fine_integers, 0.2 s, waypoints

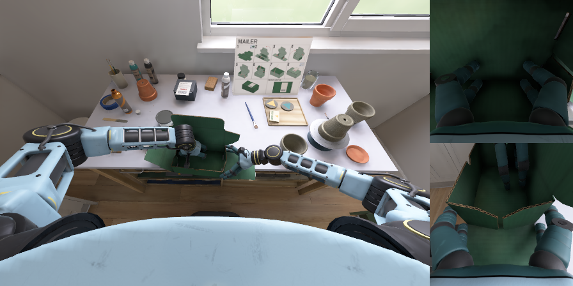R 380 -40 779, 8 87 -49, 100 -10 -1, 112, tips 19 -76 125, 19 75 126, -19 71 128, -19 -71 129. L 428 103 771, 22 -2 -98, 10 99 0, 70, tips 19 43 131, 19 -43 131, -19 -43 131, -19 43 131. Base. Head 1 59. Camera 116 0 1395, 51 1 -86, 1 -100 0
38033,-4028,77902,-16701,-15058,-9614,11170,1904,-7644,12537,1857,7465,12636,-1857,7082,12836,-1857,-7092,12856,42809,10349,77130,1505,29162,-202,7010,1883,4299,13069,1857,-4332,13101,-1857,-4299,13091,-1857,4276,13109,0,0,0,128,10379

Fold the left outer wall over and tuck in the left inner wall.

38143,-4011,77657,-16737,-15047,-9571,11170,1884,-7264,12748,1857,7106,12811,-1857,7165,12769,-1857,-7129,12844,42764,10477,76026,1460,29117,-198,6878,1948,4022,13122,1857,-4556,13159,-1857,-4340,13090,-1857,4350,13107,0,-2,2,132,10378
